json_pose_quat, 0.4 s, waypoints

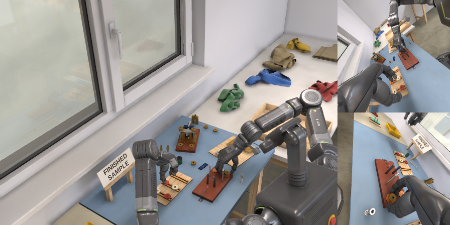R 419 -61 34, 0 0 -100, 49 87 0, 28, tips 15 25 124, 24 68 125, 7 68 125, -10 41 63, -22 39 58. L 451 255 191, 0 0 -100, -25 97 0, 39, tips 15 -20 125, 24 -74 125, 7 -74 126, -10 -40 66, -22 -39 59. Base. Camera -361 931 1167, 64 -54 -54, -67 -75 -4
{"right": {"position": [0.419, -0.061, 0.034], "rotation": [0.001, -0.251, -0.968, 0.002], "gripper": 0.028, "thumb": [0.015, 0.025, 0.124], "index": [0.024, 0.068, 0.125], "middle": [0.007, 0.068, 0.125], "ring": [-0.010, 0.041, 0.063], "little": [-0.022, 0.039, 0.058]}, "left": {"position": [0.451, 0.255, 0.191], "rotation": [0.002, 0.127, -0.992, 0.000], "gripper": 0.039, "thumb": [0.015, -0.020, 0.125], "index": [0.024, -0.074, 0.125], "middle": [0.007, -0.074, 0.126], "ring": [-0.010, -0.040, 0.066], "little": [-0.022, -0.039, 0.059]}, "base": [0.000, 0.000, 0.000]}

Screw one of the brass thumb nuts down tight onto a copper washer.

{"right": {"rotation": [0.001, -0.074, -0.997, 0.000], "gripper": 0.021, "thumb": [0.015, 0.028, 0.124], "index": [0.024, 0.066, 0.125], "middle": [0.007, 0.066, 0.126], "ring": [-0.010, 0.040, 0.066], "little": [-0.021, 0.039, 0.060]}, "left": {"ring": [-0.010, -0.040, 0.065], "little": [-0.022, -0.039, 0.060]}}
